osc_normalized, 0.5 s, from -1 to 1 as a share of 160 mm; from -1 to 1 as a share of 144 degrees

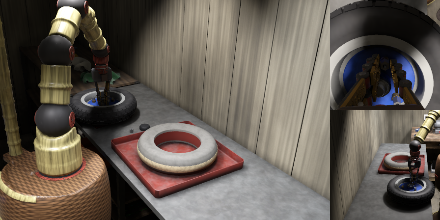R 538 322 108, 0 0 -100, -90 43 0, 21. Base. Camera -600 -960 849, 72 55 -42, 62 -78 3

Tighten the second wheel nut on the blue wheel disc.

[0.000, -0.003, 0.001, 0.002, 0.000, 0.168, 0.62, 0.000, 0.000, 0.000]
